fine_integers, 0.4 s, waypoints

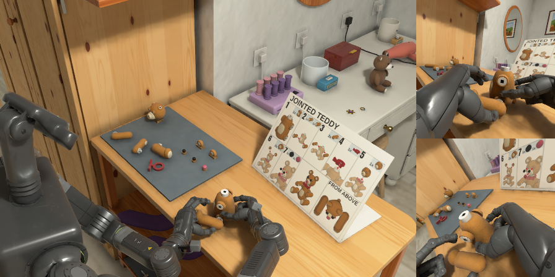R 549 16 43, -48 77 -41, 85 53 2, 28, tips 17 20 124, 16 79 126, 6 45 63, -10 43 56, -22 42 51. L 480 20 44, 88 15 -46, -16 -81 -56, 68, tips 15 -4 124, 24 -87 125, 6 -87 125, -10 -40 66, -22 -39 59. Base. Camera 27 -764 1028, 40 69 -61, 86 -51 -1
54946,1634,4329,-9821,-18123,-6610,2762,1697,1969,12396,1616,7913,12591,622,4548,6260,-1000,4299,5619,-2177,4174,5122,47979,1979,4363,-22876,6097,-13106,6763,1459,-441,12394,2426,-8740,12496,605,-8668,12490,-1026,-4007,6620,-2168,-3869,5948,0,0,0

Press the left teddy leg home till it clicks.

54284,1271,3608,-9846,-18141,-6519,1068,1773,5808,10998,2093,3518,11007,625,4550,6252,-1008,4316,5577,-2108,4096,5102,48966,2644,4474,-22809,6049,-13094,5692,1555,-844,12474,2429,-8721,12497,601,-8671,12486,-1036,-4024,6547,-2141,-3863,5946,-4,7,4
